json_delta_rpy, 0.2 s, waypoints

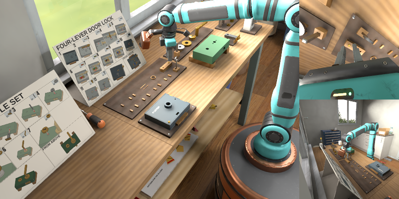R 603 197 910, 0 0 -100, -82 57 0, 22. Camera -285 1117 1737, 57 -50 -65, -69 -72 -5

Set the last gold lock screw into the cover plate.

{"arm": {"position": {"x": 2.2, "y": 3.4, "z": -18.7}, "rotation": {"roll": 0.1, "pitch": 0.0, "yaw": -0.8}}}
